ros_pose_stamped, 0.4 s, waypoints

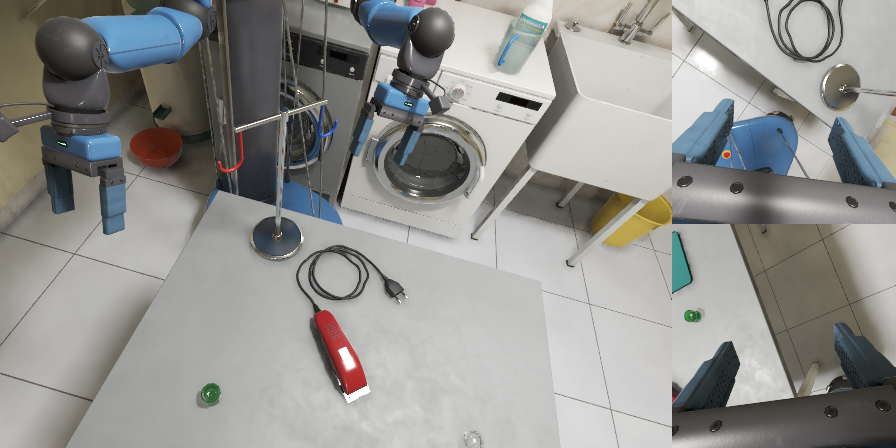R 387 -465 184, 41 -28 -87, -81 -56 -20, 94. L 436 34 183, 21 -36 -91, -29 -91 29, 94. Base. Camera 842 -388 675, -46 41 -79, 50 85 15
right_pose: {position: {x: 0.3872, y: -0.4648, z: 0.1840}, orientation: {x: 0.845, y: -0.469, z: 0.255, w: 0.023}}
right_gripper: {position: 0.0940}
left_pose: {position: {x: 0.4359, y: 0.0336, z: 0.1831}, orientation: {x: 0.969, y: -0.127, z: 0.130, w: 0.167}}
left_gripper: {position: 0.0940}
base: {forward: 0.0000, left: 0.0000, turn_left: 0.000}

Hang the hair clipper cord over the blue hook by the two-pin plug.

right_pose: {position: {x: 0.3863, y: -0.4658, z: 0.1839}, orientation: {x: 0.845, y: -0.470, z: 0.255, w: 0.022}}
left_pose: {position: {x: 0.4349, y: 0.0326, z: 0.1835}, orientation: {x: 0.969, y: -0.127, z: 0.130, w: 0.167}}
base: {forward: 0.0031, left: 0.0051, turn_left: -0.013}
